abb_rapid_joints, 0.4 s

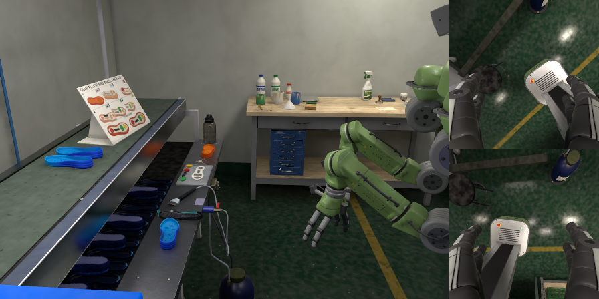R joints 5 -61 81 102 74 -156 147, 334 -197 206, 13 10 -99, 14 -99 -8, 126, tips 18 -74 147, 18 74 147, -18 74 147, -18 -74 147. L joints -18 -50 87 86 121 152 -173, 370 83 207, 10 -10 -99, -63 -78 2, 126, tips 18 74 147, 18 -74 147, -18 -74 147, -18 74 147. Torso joints 741. Base. Camera 390 1204 869, 25 -91 -33, -96 -26 -1
T_ROB_R: MoveAbsJ [5.5,-60.8,81.3,102.3,73.6,-155.9,146.8], vmax, fine, tool0;
T_ROB_R: g_MoveTo 126.1;
T_ROB_R: Set_thumb [18.4,-73.8,146.7];
T_ROB_R: Set_index [18.4,73.6,146.7];
T_ROB_R: Set_middle [-18.4,73.6,146.7];
T_ROB_R: Set_ring [-18.4,-73.6,146.7];
T_ROB_L: MoveAbsJ [-18.0,-50.4,86.6,85.7,120.8,152.1,-172.5], vmax, fine, tool0;
T_ROB_L: g_MoveTo 126.1;
T_ROB_L: Set_thumb [18.4,74.0,146.6];
T_ROB_L: Set_index [18.4,-74.1,146.5];
T_ROB_L: Set_middle [-18.4,-74.1,146.5];
T_ROB_L: Set_ring [-18.4,74.1,146.5];
Set_torso [741.2];
Set_base [0.0,0.0,0.0];

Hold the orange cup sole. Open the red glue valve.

T_ROB_R: MoveAbsJ [5.1,-60.9,81.3,102.4,73.4,-155.8,147.1], vmax, fine, tool0;
T_ROB_L: MoveAbsJ [-17.7,-50.6,86.5,85.9,120.9,152.1,-172.7], vmax, fine, tool0;
Set_base [18.7,-66.2,0.8];
